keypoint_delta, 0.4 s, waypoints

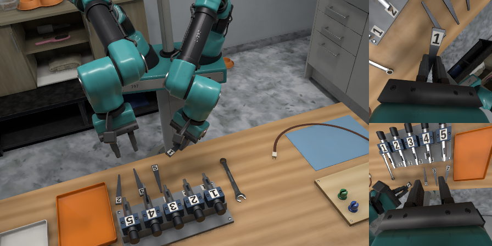R -191 602 621, 16 97 -16, -94 10 -34, 34. L -60 722 752, -39 92 0, -76 -32 57, 13. Camera 832, -5 65 76, 100 7 0

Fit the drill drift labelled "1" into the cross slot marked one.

R513498559572457513583492512 L551487522463474464432461467
